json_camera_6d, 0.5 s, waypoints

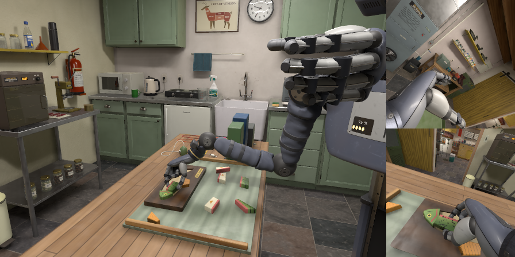R -78 226 1041, -17 98 -12, -93 -12 34, 17, tips 15 25 124, 15 70 125, 6 45 63, -10 42 56, -22 41 51. L 105 -91 299, -99 -3 13, 13 -36 92, 96, tips 15 12 123, 21 -106 124, 4 -106 125, -13 -107 122, -28 -104 102. Base. Camera 1358, 1 -97 -26
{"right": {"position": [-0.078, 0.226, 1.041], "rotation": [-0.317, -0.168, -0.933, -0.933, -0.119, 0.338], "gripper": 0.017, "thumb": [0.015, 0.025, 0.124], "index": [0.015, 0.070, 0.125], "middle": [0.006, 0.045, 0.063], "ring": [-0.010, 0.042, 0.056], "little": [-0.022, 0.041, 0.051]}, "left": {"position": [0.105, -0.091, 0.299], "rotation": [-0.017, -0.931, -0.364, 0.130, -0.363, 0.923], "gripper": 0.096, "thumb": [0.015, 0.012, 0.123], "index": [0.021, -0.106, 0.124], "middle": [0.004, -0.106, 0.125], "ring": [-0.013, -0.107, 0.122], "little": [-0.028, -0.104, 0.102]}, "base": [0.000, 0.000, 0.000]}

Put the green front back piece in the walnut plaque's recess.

{"right": {"position": [-0.075, 0.235, 1.041], "rotation": [-0.317, -0.168, -0.933, -0.933, -0.119, 0.339], "gripper": 0.002, "thumb": [0.016, 0.036, 0.122], "index": [0.016, 0.060, 0.122], "middle": [0.006, 0.045, 0.063], "ring": [-0.011, 0.042, 0.056], "little": [-0.021, 0.041, 0.051]}, "left": {"position": [0.105, -0.091, 0.299], "rotation": [-0.016, -0.931, -0.364, 0.130, -0.363, 0.923], "gripper": 0.096, "thumb": [0.015, 0.012, 0.123], "index": [0.021, -0.106, 0.124], "middle": [0.004, -0.106, 0.125], "ring": [-0.013, -0.107, 0.122], "little": [-0.028, -0.104, 0.102]}, "base": [0.000, 0.000, 0.000]}
